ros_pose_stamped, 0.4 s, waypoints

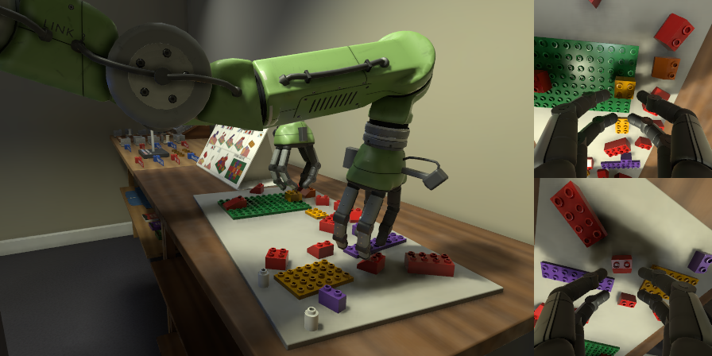R 504 -181 803, -7 12 -99, -88 -48 0, 43, tips 18 -29 147, 18 29 147, -18 29 146, -18 -29 147. L 552 140 810, 1 -14 -99, 100 7 0, 36, tips 18 26 146, 18 -26 146, -18 -15 143, -18 15 143. Base. Camera 174 -596 1018, 37 90 -23, 93 -38 0
right_pose: {position: {x: 0.5041, y: -0.1811, z: 0.8026}, orientation: {x: -0.857, y: 0.511, z: 0.061, w: 0.036}}
right_gripper: {position: 0.0425}
right_thumb: {thumb_x: 0.0184, thumb_y: -0.0293, thumb_z: 0.1469}
right_index: {index_x: 0.0184, index_y: 0.0292, index_z: 0.1467}
right_middle: {middle_x: -0.0184, middle_y: 0.0290, middle_z: 0.1463}
right_ring: {ring_x: -0.0184, ring_y: -0.0286, ring_z: 0.1466}
left_pose: {position: {x: 0.5522, y: 0.1399, z: 0.8096}, orientation: {x: 0.680, y: 0.730, z: -0.047, w: 0.051}}
left_gripper: {position: 0.0364}
left_thumb: {thumb_x: 0.0184, thumb_y: 0.0264, thumb_z: 0.1456}
left_index: {index_x: 0.0184, index_y: -0.0260, index_z: 0.1459}
left_middle: {middle_x: -0.0184, middle_y: -0.0147, middle_z: 0.1431}
left_ring: {ring_x: -0.0184, ring_y: 0.0148, ring_z: 0.1431}
base: {forward: 0.0000, left: 0.0000, turn_left: 0.000}

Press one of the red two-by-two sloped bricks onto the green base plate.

right_pose: {position: {x: 0.5037, y: -0.1811, z: 0.7832}, orientation: {x: -0.857, y: 0.511, z: 0.060, w: 0.036}}
right_gripper: {position: 0.0297}
right_thumb: {thumb_x: 0.0184, thumb_y: -0.0213, thumb_z: 0.1470}
right_index: {index_x: 0.0184, index_y: 0.0229, index_z: 0.1467}
right_middle: {middle_x: -0.0184, middle_y: 0.0249, middle_z: 0.1463}
right_ring: {ring_x: -0.0184, ring_y: -0.0226, ring_z: 0.1466}
left_pose: {position: {x: 0.5342, y: 0.1526, z: 0.8297}, orientation: {x: 0.451, y: 0.890, z: -0.053, w: 0.028}}
left_gripper: {position: 0.0385}
left_thumb: {thumb_x: 0.0184, thumb_y: 0.0276, thumb_z: 0.1466}
left_index: {index_x: 0.0184, index_y: -0.0277, index_z: 0.1463}
left_middle: {middle_x: -0.0184, middle_y: -0.0258, middle_z: 0.1461}
left_ring: {ring_x: -0.0184, ring_y: 0.0263, ring_z: 0.1466}
base: {forward: 0.0001, left: 0.0001, turn_left: 0.000}
